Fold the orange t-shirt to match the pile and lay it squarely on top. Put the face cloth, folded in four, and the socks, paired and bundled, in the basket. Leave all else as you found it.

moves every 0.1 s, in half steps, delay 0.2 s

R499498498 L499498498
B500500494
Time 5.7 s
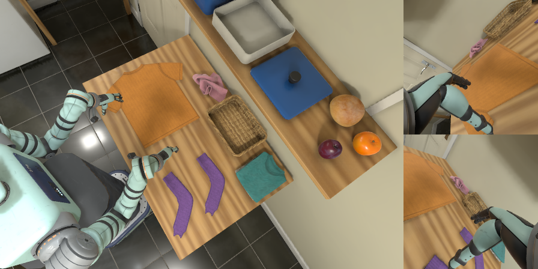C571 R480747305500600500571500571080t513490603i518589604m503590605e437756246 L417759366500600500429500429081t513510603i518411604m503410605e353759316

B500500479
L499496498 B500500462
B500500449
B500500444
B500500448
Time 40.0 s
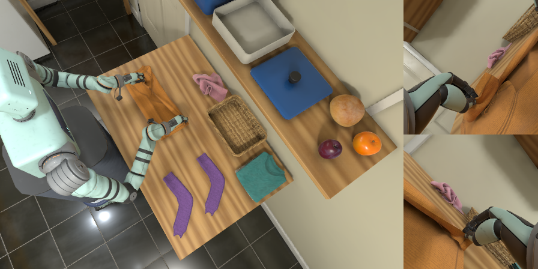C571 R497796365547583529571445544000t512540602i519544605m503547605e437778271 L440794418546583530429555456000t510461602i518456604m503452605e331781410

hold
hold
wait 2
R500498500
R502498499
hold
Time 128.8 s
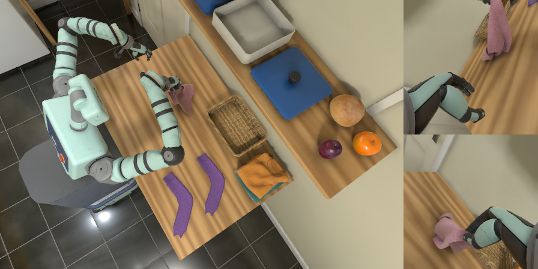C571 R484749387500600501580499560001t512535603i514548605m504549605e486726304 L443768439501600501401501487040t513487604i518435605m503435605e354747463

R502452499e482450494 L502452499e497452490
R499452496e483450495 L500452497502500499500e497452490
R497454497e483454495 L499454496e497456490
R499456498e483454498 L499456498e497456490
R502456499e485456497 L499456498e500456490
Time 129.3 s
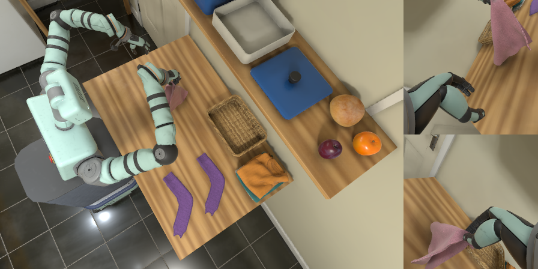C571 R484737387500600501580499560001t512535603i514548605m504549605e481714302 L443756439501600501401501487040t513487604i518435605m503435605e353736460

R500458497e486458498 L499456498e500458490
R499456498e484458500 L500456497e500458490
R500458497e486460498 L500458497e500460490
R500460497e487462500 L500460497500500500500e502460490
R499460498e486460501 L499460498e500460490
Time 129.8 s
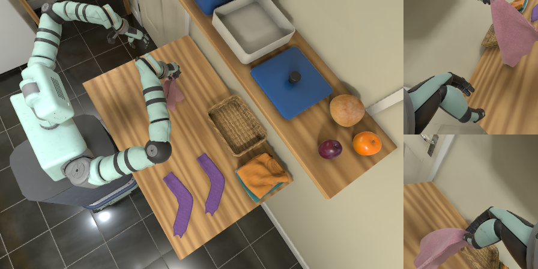C571 R484726388500600501580499560001t512535603i514548605m504549605e476700300 L443745439501600501401501487040t513487604i518435605m503435605e352723457

R499458498e486462501 L499458498e502460490
R500464497e488468502 L500462497e504466492
R500472497e491474502 L500468497500500500500e504472492
R502464499e490468503 L502464499e502466490
R500456497e487462503 L499458498e502460490
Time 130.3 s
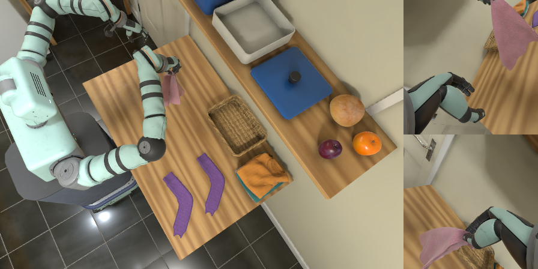C571 R484716388500600501580500560001t512535603i514548605m504549605e472688300 L443734439500600501401501488040t513487604i518435605m503435605e351710454

R499462496e488466504 L497462497500500500500e502466490
R499468498500500500500e491470505 L500468497e504468492
R502474499e491470505 L502472499e502466490
R502484499e495482504 L502484499e503480495
R502494499 L502494499500500500500
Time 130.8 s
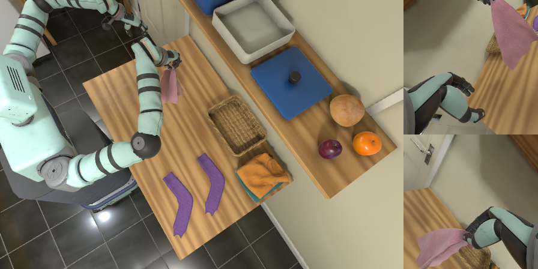C571 R485707388500600500580500560001t512535603i514548605m504549605e469679300 L444726439500600500401500487040t513487604i518435605m503435605e351701452

hold
R500494497500500500500
hold
hold
hold
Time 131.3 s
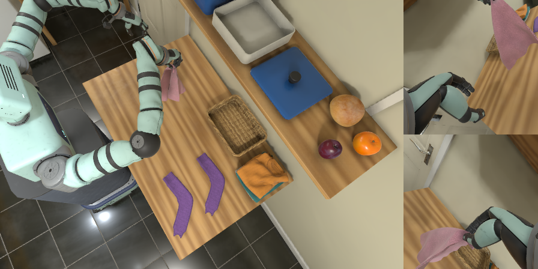C571 R485707388500600500580500560001t512535603i514548605m504548605e469677300 L444725440500600500401500488040t513487604i518435605m503435605e351699452

hold
R499496498
hold
hold
hold
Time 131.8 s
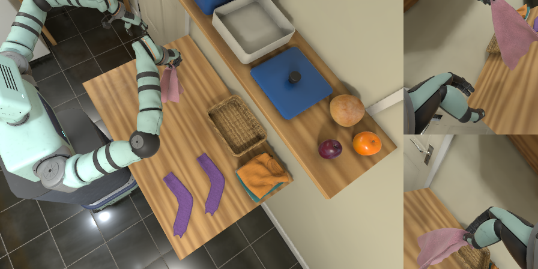C571 R485706388500600500580500560001t512535603i514548605m504548605e469677300 L444725440500600500401500487040t513487604i518435605m503435605e351699452

hold
hold
hold
hold
hold
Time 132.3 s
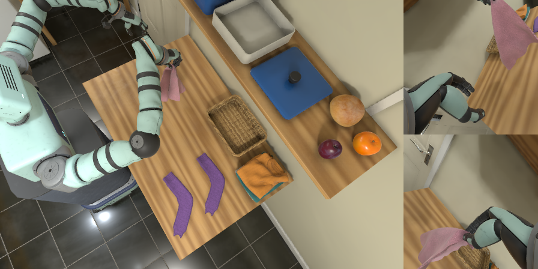C571 R485706388500600500580500560001t512535603i514548605m504548605e469677300 L444725440500600500401500487040t513487604i518435605m503435605e351699452

hold
hold
hold
hold
hold
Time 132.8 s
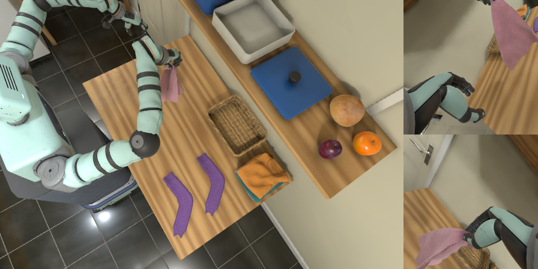C571 R485706388500600500580500560001t512535603i514548605m504548605e469677300 L444725440500600500401500487040t513487604i518435605m503435605e351699452

hold
hold
hold
hold
hold
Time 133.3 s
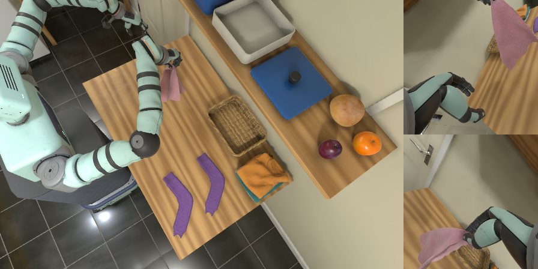C571 R485706388500600500580500560001t512535603i514548605m504548605e469677300 L444725440500600500401500487040t513487604i518435605m503435605e351699452

hold
hold
hold
hold
hold
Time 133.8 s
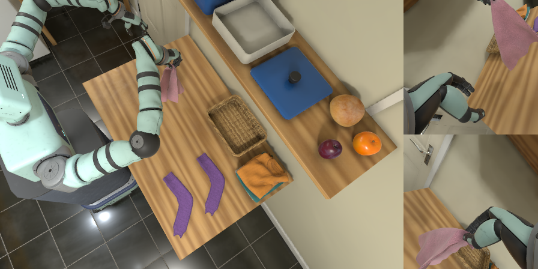C571 R485706388500600500580500560001t512535603i514548605m504548605e469677300 L444725440500600500401500487040t513487604i518435605m503435605e351699452

hold
hold
hold
hold
hold
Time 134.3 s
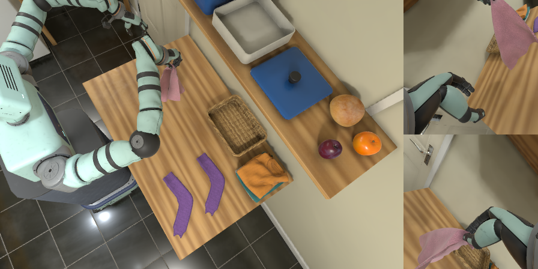C571 R485706388500600500580500560001t512535603i514548605m504548605e469677300 L444725440500600500401500487040t513487604i518435605m503435605e351699452

hold
hold
hold
hold
hold
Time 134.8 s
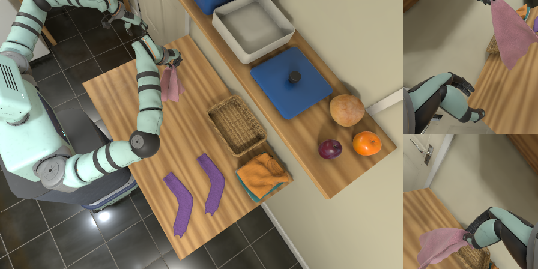C571 R485706388500600500580500560001t512535603i514548605m504548605e469677300 L444725440500600500401500487040t513487604i518435605m503435605e351699452

hold
R496498498500504500500 L491506492495492497500
R494500499500506500500 L485516484488482492500
R493500501500508500500 L483518483487480490500
R493502501500508500500 L483518483487480490500
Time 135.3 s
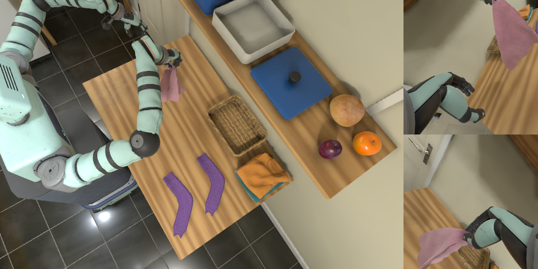C571 R485707388500600500581500559001t512535603i514548605m504549605e469676300 L443726439502600497401502483040t513487604i518435605m503435605e349699452

R494502502500508500500 L485518481486480488500
R496502501500508500500 L488518482486480488500
R496502501500508500500 L489518480487480490500
R494502499500508500500 L488518479487480490500
R494500499500508500500 L488518479487480490500
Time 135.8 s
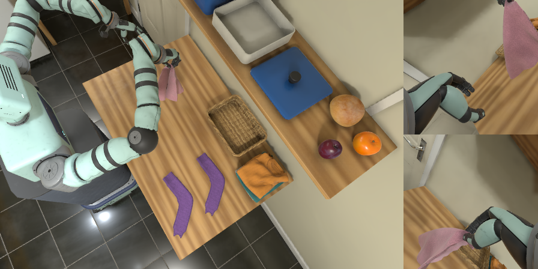C571 R483708390500600500585500553001t512535603i514548604m504549605e467676302 L440732434514598486407508463040t513487604i518435605m503435605e342702453

R493500501502510499500 L488518479487480490500
R494500502502510499500 L490516478488480489500
R496502501500508500500 L492516478487478487500
R494502499500508500500 L492518478486480488500
R494502499500508500500 L491518476487480490500
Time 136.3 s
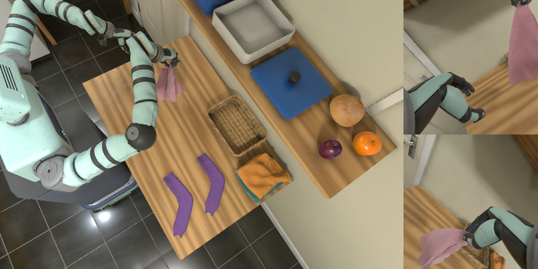C571 R482709391500600500589500545001t512534603i514548604m504549605e466674305 L437738428528593478417512445040t513487604i518435605m503435605e337704453

R494502502500508500500 L491516476487480490500
R494502502500508500500 L492516478487480490500t500501500i500498500m500499500
R494502499500508500500 L494520477487482487500
R494502499500510500500 L494520474486484486500t500502500i500498500m500498500
R494502502500510500500 L495520471485484484500m500498500
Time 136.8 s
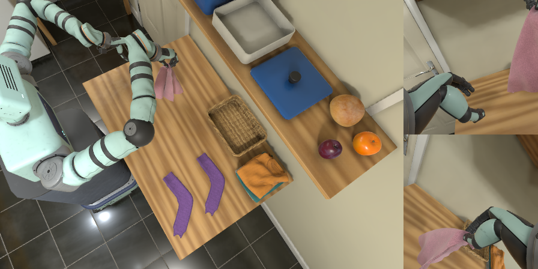C571 R481711392500600500593500537001t511534603i514548604m504549605e464673308 L436744422544585473432512427041t513487604i518434605m503434605e335711453

R494502502502510499500 L495520471486484483500t500503500i500498500m500497500
R493502501502510499500t505524488 L496518470486486483500i500498500
R493502501500510500500 L498518468487486484500t500502500i500497500m500498500
R494502499500510500500 L499520467486484486500t500502500m500498500
R496502501500510500500 L501520466485484484500i500498500
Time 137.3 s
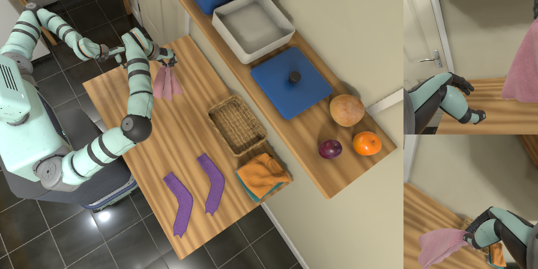C571 R479712393500600500596500528001t511534603i514548604m504549605e462672311 L435749415561573469446510417047t513490604i518431605m503431605e336723452

R494502502500510500500 L501518463486486483500t500502500i500498500m500498500e511588473
R494504502500510500500 L501518463486484483500t500502500i500498500m500498500e510602461
R493504501500508500500 L502518465486484483500t500503500i500498500m500498500e510602451
R494500499500508500500 L504518463486484483500i500498500m500498500e508600443
R496502501500510500500 L505518462486484483500t500503500i500498500m500498500e506596434
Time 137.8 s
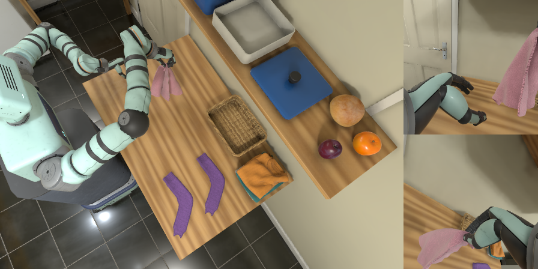C571 R478714395500600500598500520001t511534603i514548604m504549605e460672314 L436754407574560470459506409052t512493604i518428605m503428605e338742446

R496502501502510499500 L507516464487486484500e503584431
R496500498 L502508478492492491500e502548455
R497498497500502500500 L501500492497496497500
L500498497
hold
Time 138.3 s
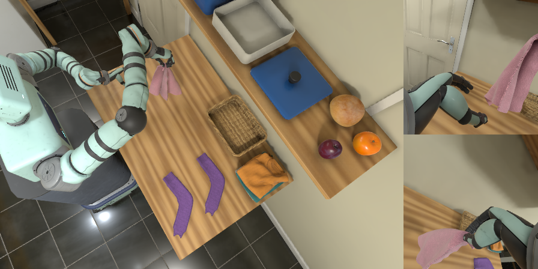C571 R477715395500600500599500513001t511534603i514548604m504549605e459672316 L438758399584547473470500405057t512496604i518426605m503426605e339764431

hold
hold
hold
R501498494 L500496497
hold
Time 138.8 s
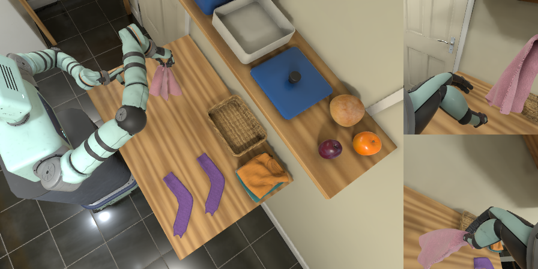C571 R477715395500600500599500513001t511534603i514548604m504549605e458672317 L438758399584547473470500405057t512496604i518426605m503426605e339765430

L500498497
hold
hold
hold
hold
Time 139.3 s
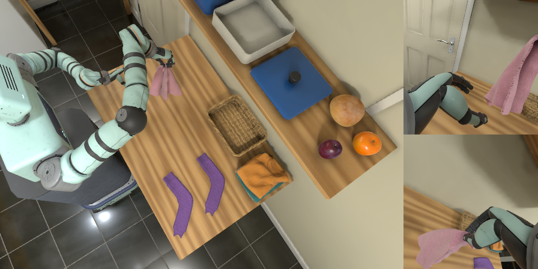C571 R478715395500600500599500513001t511534603i514548604m504549605e459672316 L438758399584547473470500405057t512496604i518426605m503426605e339765430

hold
hold
hold
hold
hold
hold
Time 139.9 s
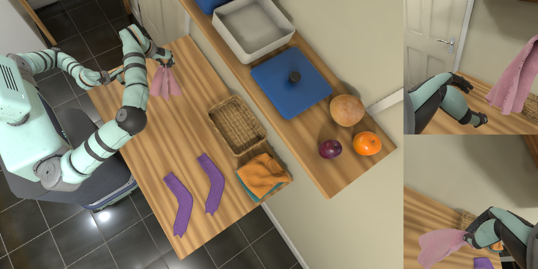C571 R477715395500600500599500513001t511534603i514548604m504549605e459672316 L438758399584547473470500405057t512496604i518426605m503426605e339765430

hold
hold
hold
hold
hold
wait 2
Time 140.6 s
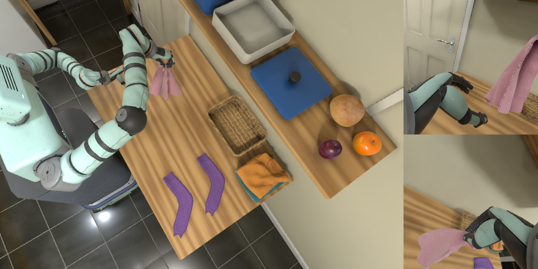C571 R477715395500600500599500513001t511534603i514548604m504549605e459672316 L438758399584547473470500405057t512496604i518426605m503426605e339765430

hold
hold
hold
hold
hold
hold
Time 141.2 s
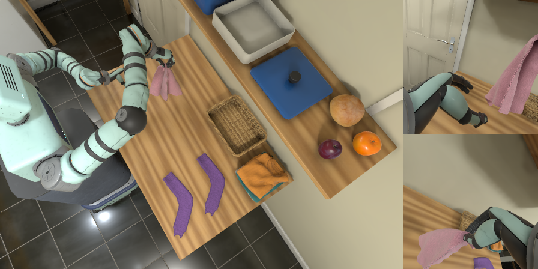C571 R477715395500600500599500513001t511534603i514548604m504549605e459672316 L438758399584547473470500405057t512496604i518426605m503426605e339765430

hold
hold
hold
L502496496t500498500i500501500m500501500
L511496488494500499500e512514483
L519496482489500499500t500497500i500502500m500503500e518530462
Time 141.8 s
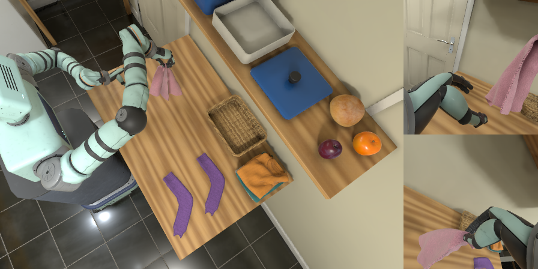C571 R477715395500600500599500513001t511534603i514548604m504549605e459672316 L438758399584547473470500405057t512496604i518426605m503426605e339765430

L524496478486498498500t500495500i500502500m500501500e522536454
L525496480486498498500t501489500i500505500m500503500e524536450
L526496481486498498500t500498500i500501500m500501500e523532448
L526498481486498498500t500492500i500505500m500504500e524528447
L526498481486498498500t500502500i500502500m500502500e524526447
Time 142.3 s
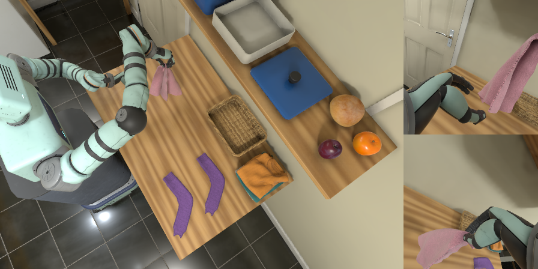C571 R478715395500600500599500513001t511534603i514548604m504549605e459672316 L445758395585543469471488405045t513487604i518430605m503429605e346774418

L526498481489498499500t500497500i500502500m500501500e524522450
L527500483493500498500t500503500m500502500e525512467
L526504484i500501500e523502484
L524506486500500500500e522498492
L524508488t500501500e520496496
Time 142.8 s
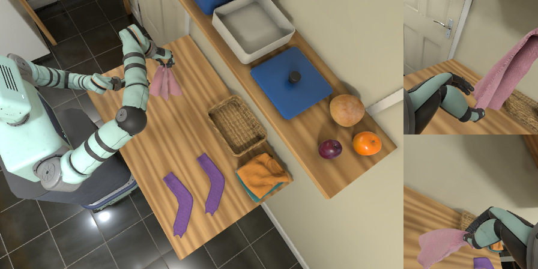C571 R478715395500600500599500513001t511534603i514548604m504549605e459672316 L452759391585539466471480406042t513487604i518432605m503432605e351778407

L524514488e516496497
L522514490e514496499
L513506494
hold
hold
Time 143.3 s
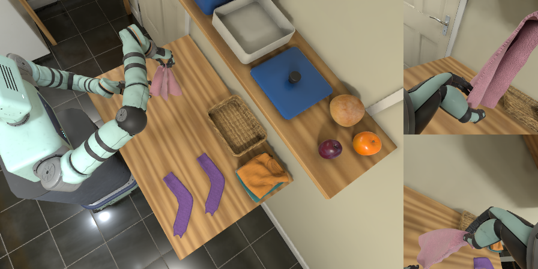C571 R478715395500600500599500513001t511534603i514548604m504549605e459672316 L460762388585539466471480406043t513488604i518433605m503433605e356778406

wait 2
Lt500497500i500503500m500503500
Lt500492500i500509500m500508500
Lt500497500i500502500m500501500
Lt501488498i500507498m500503499
Lt500498500i500504500m500504500
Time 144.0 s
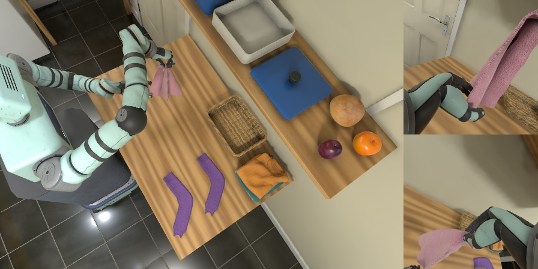C571 R478715395500600500599500513001t511534603i514548604m504549605e459672316 L460762388585539466471480406034t513484604i518438606m503438605e356778406

Lt500498500i500504500
Lt499499501i500502501m500504501
Lt500497500i500503500m500501500
Lt501485496i500510497m500505498
Lt500499500i500502500m500501500
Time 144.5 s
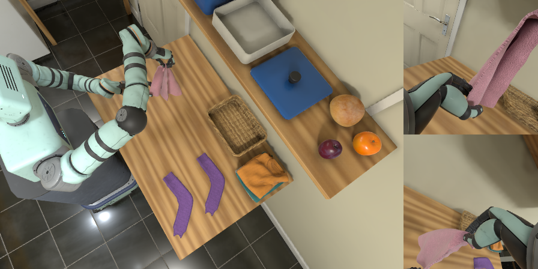C571 R478715395500600500599500513001t511534603i514548604m504549605e459672316 L459762388585539466471480406024t513479604i518443605m503442605e356778406

Lt500494499i500505499m500504500
Lt499505502i500498501m500500501
Lt500500501i500502501m500504500
Lt500499501i500502501m500504500
Li500504500m500505500
Lt500496500i500505500m500505500
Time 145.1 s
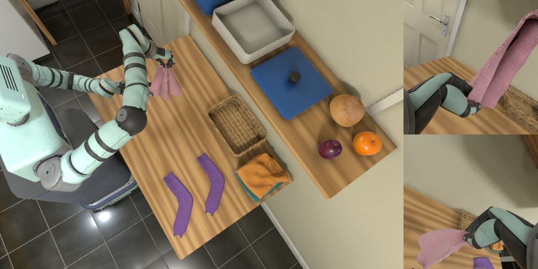C571 R478715395500600500599500513001t511534603i514548604m504549605e459672316 L459762388585539466471480406014t513474604i518449605m503447605e356778406

Lt500496500i500505500m500505500
Lt500496500i500505500m500505500
Lt500496500i500506499m500505500
Lt500496500i500506499m500505500
Lt500494500i500506499m500506500
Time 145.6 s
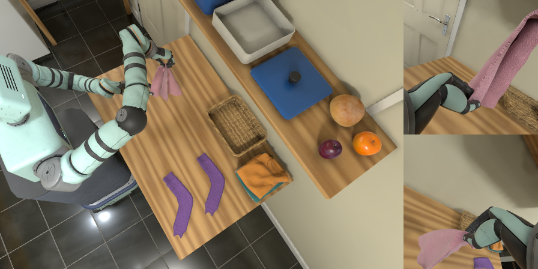C571 R478715395500600500599500513001t511534603i514548604m504549605e459672316 L459762388585539466471480406002t513469605i518455606m503455605e356778406

Lt500498499i500506498m500506499
Lt500490497i499507498m501504498
Lt502478492i498514494m501508496
Lt503468485i497520490m501510494
Lt504466483i498522488m501511493
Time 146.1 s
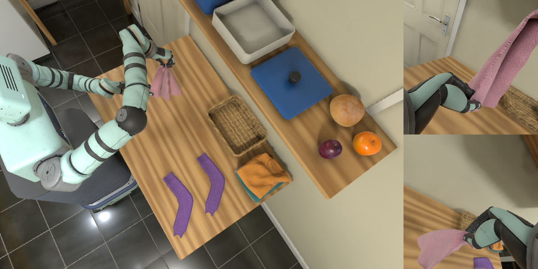C571 R478715395500600500599500513001t511534603i514548604m504549605e459672316 L459762388585539466471480406001t513471605i518457606m503458606e356778406

hold
hold
hold
hold
hold
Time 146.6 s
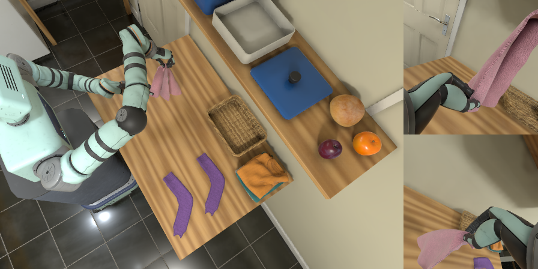C571 R478715395500600500599500513001t511534603i514548604m504549605e459672316 L459762388585539466471480406000t513469605i518457606m502459605e356778406

hold
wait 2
R499500486499496498500 L489492506508506507500
R496502473496492498500 L480484513516512513500
R495502468496490498500 L478482515518514513500
R495502468496490498500 L480482513518514513500
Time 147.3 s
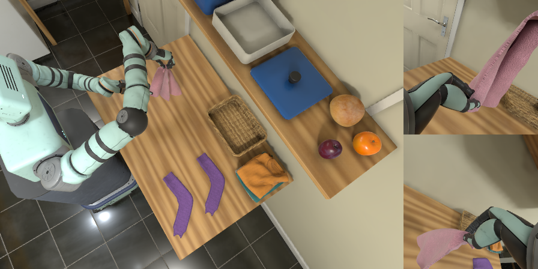C571 R478716393501600499599500515001t511534603i514548604m504549605e459671315 L458762389583543465469483406000t513469605i518457606m502459605e356777407

R495504471494490499500 L480482513518514513500e504478537
R495504471493492498500 L480480513518514513500
R495506471495492497500i503482492 L482480512517514515500
R493506472496490498500 L482480509517516515500i497522489
R492506471494490499500 L482480509518516513500
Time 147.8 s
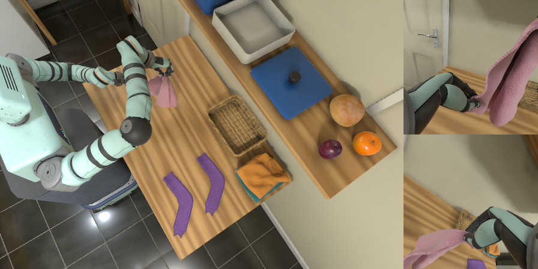C571 R477718384504600494597498525001t511535603i514548605m504549605e464671306 L452757394570561463457495410000t513469605i518457606m502459605e356771417

R492506471494492499500 L482480509520514515500
R491508473496492498500 L483480508520514515500
R491508473495490497500 L485480507517514515500
R491508473493490498500 L487478506517514515500e516470526
R489510473494490499500 L487478506518514513500
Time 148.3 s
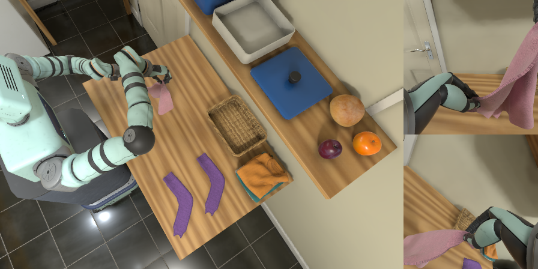C571 R475720378506599491594497533001t511534603i514548605m504549605e466671301 L447754396557575466446503416000t513469605i518457606m502459605e358767423

R487510474496490498500 L487478506518514513500
R488510476496490495500 L487478503517514515500
R488510476496492495500 L487478503517514515500
R486512476496492498500 L487478503520514515500
R486512476496490498500 L487478503520514515500
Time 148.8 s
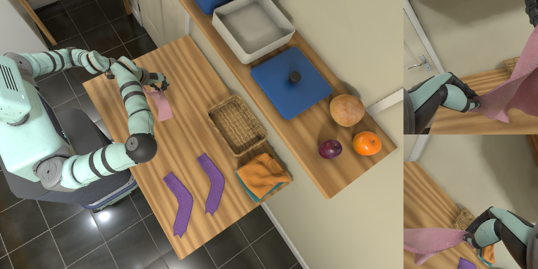C571 R472724370511599487590496543001t512535603i514548605m504549605e468671294 L443748398541588474433509426000t513469605i518457606m502459605e363758430

R486512476496490495500 L488478502517514515500
R486514476496490495500 L490476500517514515500
R487514477496490498500 L488476502517514515500
R485516478496490498500 L487476500517514515500
R484516477496492495500 L489476499518514513500
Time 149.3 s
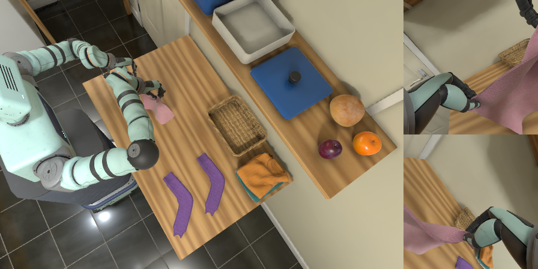C571 R469728365515598485586495551001t512535603i514548605m504549605e469672290 L440744400527595485424511436000t513469605i518457606m502459605e368750434

R482516478496492495500 L490476498518516513500e514442524
R482518478496490498500i503481492 L490474498517516515500e511430527
R482520478496490498500 L490474498517514515500e513434520
R482516481496492495500 L492476496517512515500e511440517
R487510487 L495484497510508510500e506462511
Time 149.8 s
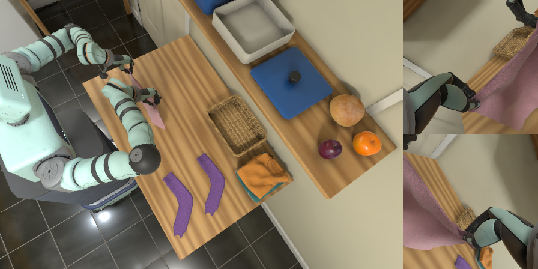C571 R465734359519597483581494558001t512535603i515548605m504549605e470674287 L437738400512599499414510450000t513469605i518457606m502459605e371734440

R495500494500498500500i501481491
hold
hold
Rt502525487m500490496
hold
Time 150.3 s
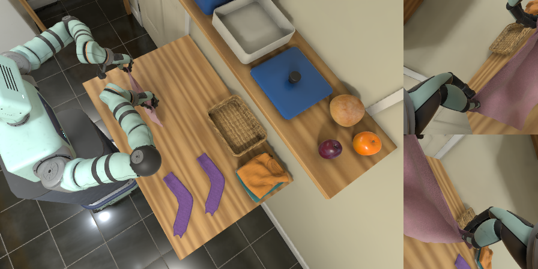C571 R464736357521596483579493561001t514534603i518548605m504549605e471675286 L436736400507600505411508454000t513469605i518457606m502459605e373725443

R497498500
hold
hold
hold
R497496500
